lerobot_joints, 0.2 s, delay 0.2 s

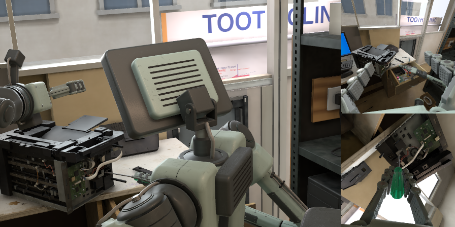R joints -42 11 25 138 -150 6 -135, 438 -381 826, 99 -13 6, 4 64 77, 20. L joints 65 47 -4 132 -70 68 28, 368 68 1216, 28 -95 -13, -92 -30 26, 116. Torso joints 278. Camera -230 761 1399, 42 -87 -26, -91 -42 -6
{"right_j1.pos": -42.2, "right_j2.pos": 11.0, "right_j3.pos": 25.4, "right_j4.pos": 137.6, "right_j5.pos": -149.7, "right_j6.pos": 6.1, "right_j7.pos": -135.2, "right_grip.pos": 18, "left_j1.pos": 64.8, "left_j2.pos": 46.7, "left_j3.pos": -4.3, "left_j4.pos": 131.7, "left_j5.pos": -70.0, "left_j6.pos": 68.3, "left_j7.pos": 27.6, "left_grip.pos": 100, "t1.pos": 277.9}

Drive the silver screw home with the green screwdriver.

{"right_j1.pos": -41.4, "right_j2.pos": 10.9, "right_j3.pos": 25.2, "right_j4.pos": 137.4, "right_j5.pos": -149.6, "right_j6.pos": 6.6, "right_j7.pos": -135.4, "right_grip.pos": 0, "left_j1.pos": 64.8, "left_j2.pos": 46.7, "left_j3.pos": -4.3, "left_j4.pos": 131.7, "left_j5.pos": -70.0, "left_j6.pos": 68.3, "left_j7.pos": 27.6, "left_grip.pos": 100, "t1.pos": 277.9}
